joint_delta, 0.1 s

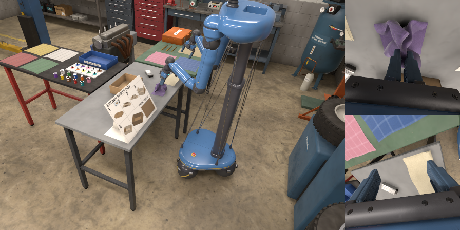R joints 24 1 134 9 -115 -94, 429 -335 195, 36 0 -93, -91 24 -35, 94. L joints -18 0 116 -5 -100 18, 466 110 96, 29 0 -96, -2 100 -1, 12. Torso joints 755. Base. Camera -237 1626 1093, 28 -73 -62, -91 -40 6

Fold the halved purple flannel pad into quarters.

L486460502494545506495 B500500500
